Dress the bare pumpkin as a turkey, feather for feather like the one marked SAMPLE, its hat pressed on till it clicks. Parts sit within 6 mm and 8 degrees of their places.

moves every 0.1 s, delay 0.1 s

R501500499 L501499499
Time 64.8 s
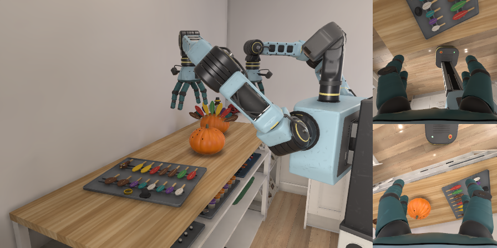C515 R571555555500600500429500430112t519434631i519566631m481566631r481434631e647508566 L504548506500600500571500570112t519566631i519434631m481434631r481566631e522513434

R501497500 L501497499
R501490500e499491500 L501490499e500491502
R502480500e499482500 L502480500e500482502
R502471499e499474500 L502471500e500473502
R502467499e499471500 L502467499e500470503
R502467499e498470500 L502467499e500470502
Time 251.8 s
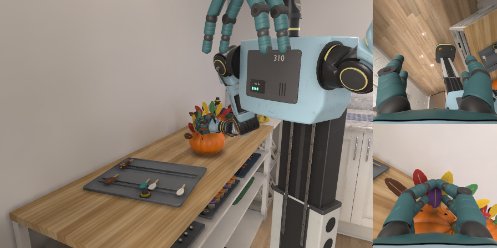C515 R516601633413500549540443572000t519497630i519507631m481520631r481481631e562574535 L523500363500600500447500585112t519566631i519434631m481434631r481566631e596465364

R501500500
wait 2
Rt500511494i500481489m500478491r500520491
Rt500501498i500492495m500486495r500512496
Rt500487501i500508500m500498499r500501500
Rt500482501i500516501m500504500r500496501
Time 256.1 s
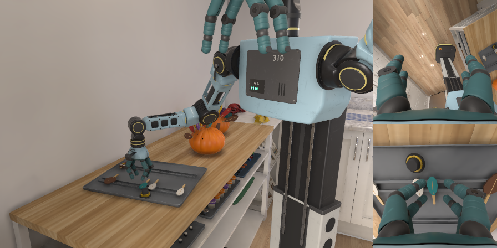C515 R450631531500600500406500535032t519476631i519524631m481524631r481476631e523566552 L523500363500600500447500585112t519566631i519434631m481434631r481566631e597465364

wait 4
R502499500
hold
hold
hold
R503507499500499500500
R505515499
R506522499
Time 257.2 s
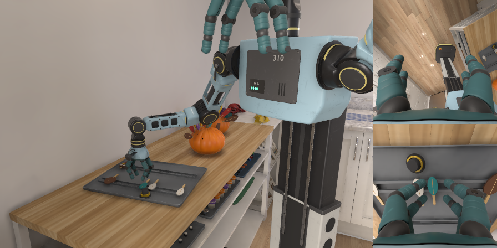C515 R450631531500600500406500534032t519476631i519524631m481524631r481476631e523566552 L523500363500600500447500585112t519566631i519434631m481434631r481566631e597465364

R505524499
R503521500
R501516500
R500511501
R499509501
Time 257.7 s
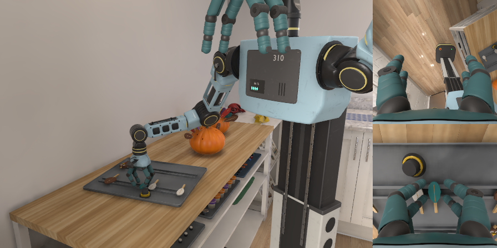C515 R451639530500600500406500534032t519476631i519524631m481524631r481476631e523567550 L523500363500600500447500585112t519566631i519434631m481434631r481566631e597465364

R498507501
R499506501
hold
R500502500
R500501500
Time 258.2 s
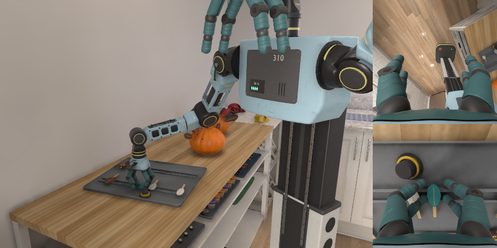C515 R451643531500600500406500534032t519476631i519524631m481524631r481476631e522568549 L523500363500600500447500585112t519566631i519434631m481434631r481566631e597465364

hold
hold
Rt500504500i500495500m500495500r500505500
hold
Rt500504500i500495500m500495500r500505500
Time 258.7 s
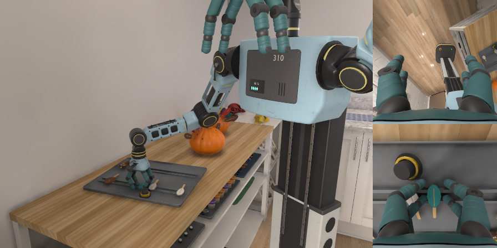C515 R450643531500600500406500534030t519477631i519524631m481524631r481477631e522568549 L523500363500600500447500585112t519566631i519434631m481434631r481566631e597465364

Rt500504500i500495500m500498500r500501500
Rt500504500i500495500m500500499
Rt500504500i500495500m500500499
Rt500504500i500495500
Rt500504500i500495500
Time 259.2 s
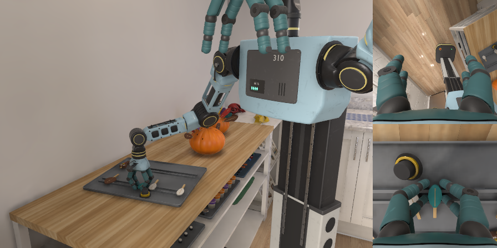C515 R450643531500600500406500534016t519484631i519516631m481522631r481479632e522568549 L523500363500600500447500585112t519566631i519434631m481434631r481566631e597465364

Rt500504500i500495500m500501500
Rt500504500i500495500
Rt500504500i500495500
Rt500504500i500495500
Rt500504500i500495500
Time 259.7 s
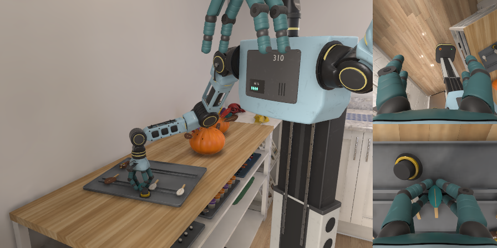C515 R450643531500600500406500534003t519490631i519509631m481523631r481479631e522568549 L523500363500600500447500585112t519566631i519434631m481434631r481566631e597465364

Rt500504501
Rt500502499i500496498m500496499r500506498
Rt500507497i500488494m500488497r500514496
R501499500t500508495i500485492m500485496r500516494
R501496500t500510494i500483490m500483494r500518493
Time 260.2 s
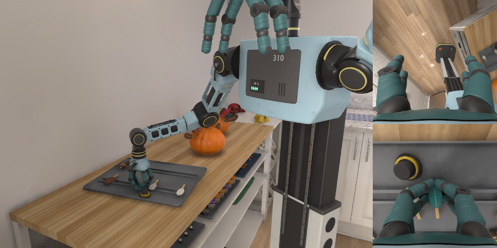C515 R450643531500600500406500534000t519493631i519506631m481522631r481481631e522568549 L523500363500600500447500585112t519566631i519434631m481434631r481566631e597465364

R501493500t500511493i500481488m500480492r500521491
R501488500t500512493i500479487m500478491r500522490
R502484500r500523490
R502482500t500513493i500479487m500478491
R502482500i500478487m500477491r500524489
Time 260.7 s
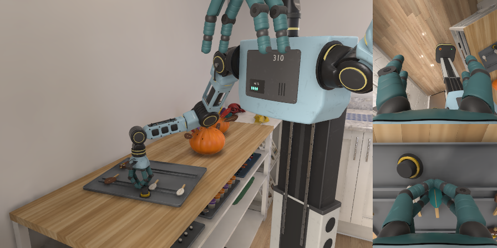C515 R450640531500600500406500534000t519494629i519504630m481521630r481482631e523567550 L523500363500600500447500585112t519566631i519434631m481434631r481566631e597465364

R501486500t500514493
Ri500477486m500476490r500525488
Rm500475490r500526488
Rt499515492i500476485m500475489
Rr500527487
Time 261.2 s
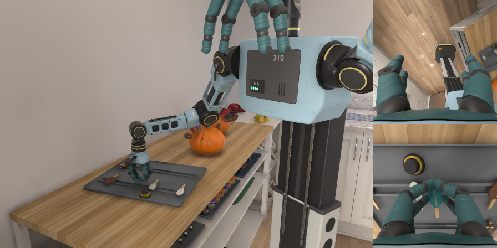C515 R450635530500600500406500534000t519494629i519504630m481520630r481482631e523567551 L523500363500600500447500585112t519566631i519434631m481434631r481566631e597465364

hold
R502497502499500500500t500515492i500475484m500474489
R504485507497501500500m500473488r500528486
R509471514493503500500t500516492i500474483
R517457527487506499500t500516491m500472487r500529485
R526450539481508498500t500517490i500473481m500471486r500530484
R534448551477510498500
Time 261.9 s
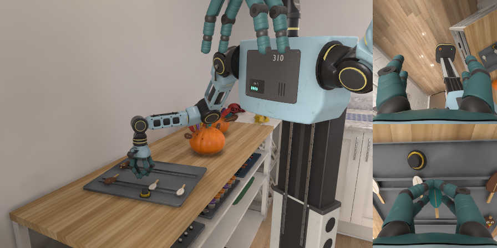C515 R452629534500600494407502536000t519494629i519504630m481520630r481482631e527565555 L522500363500600500447500585112t519566631i519434631m481434631r481566631e597465364

R541450559476511500500
R545454564479512505500
R548459567482513509500
R551465569487515515500
R553469570491516520500
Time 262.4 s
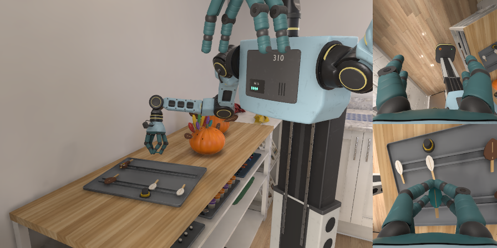C515 R467610555494594465413512547000t519494629i519504630m481520630r481482631e545561561 L523500363500600500447500585112t519566631i519434631m481434631r481566631e597465364

R555474570495519526500
R556478570499521532500
R556484569504523537500
R556488567508525541500
R553494562511526543500
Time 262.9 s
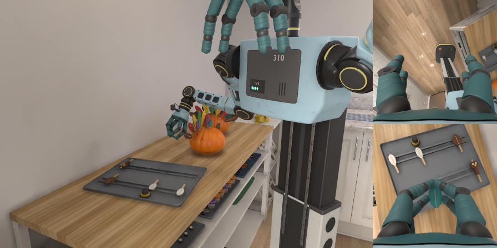C515 R485599582454581464427488567000t519494629i519504630m481520630r481482630e568562552 L523500363500600500447500585112t519566631i519434631m481434631r481566631e596465364

R549498556513527544500
R544503550515528543500
R539507545517529541500
R533511539520530537500
R526513532521531532500
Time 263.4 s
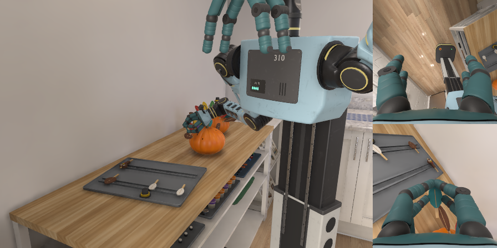C515 R502597604409542498473445579000t519494629i519504630m481520630r481482630e573569533 L523500363500600500447500585112t519566631i519434631m481434631r481566631e597465364

R517515523520530525500
R509516515518528517500
R502516510515524511500
R497514508511518506500
R497510505506512503500
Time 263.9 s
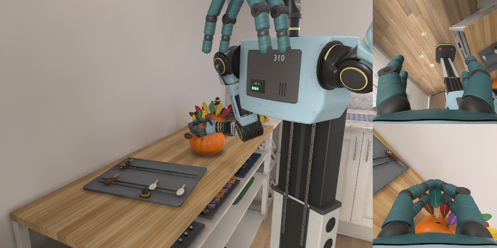C515 R508601615408506538521425563000t519494629i519504630m481520630r481482630e561577520 L523500363500600500447500585112t519566631i519434631m481434631r481566631e597465364

hold
hold
R500501501
hold
hold
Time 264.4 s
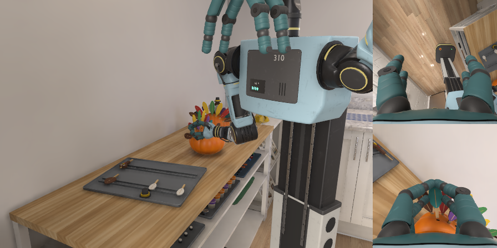C515 R507603616412501548529423556000t519494629i519504630m481520630r481482630e557578517 L523500363500600500447500585112t519566631i519434631m481434631r481566631e597465364

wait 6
R501501501501500500500
R502501503
R503502504
R504503505
R504504506
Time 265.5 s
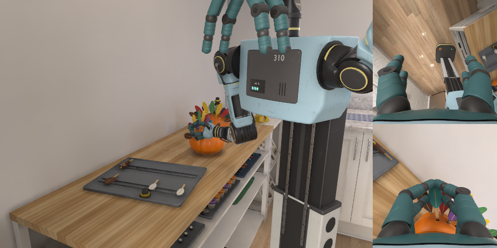C515 R507603617412501548530422556000t519494629i519504630m481520630r481482630e556578518 L523500363500600500447500585112t519566631i519434631m481434631r481566631e597465364

R504505506
R504505506
R503504506
R503504506
R503504506
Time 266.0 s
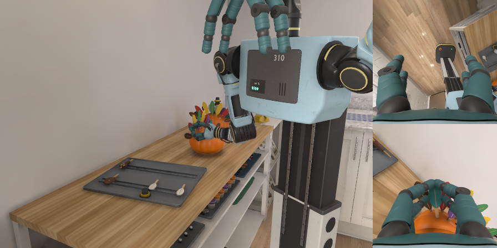C515 R509605619412501548529422555000t519494629i519504630m481520630r481482630e556578521 L523500363500600500447500585112t519566631i519434631m481434631r481566631e597465364

R504505506
R504505506
R504505506
R504504506
R504504506
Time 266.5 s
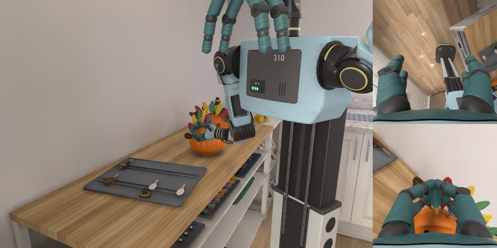C515 R510607621412501548530422555000t519494629i519504630m481520630r481482630e556578524 L523500363500600500447500585112t519566631i519434631m481434631r481566631e597465364

R504504506
R504505506
hold
hold
hold
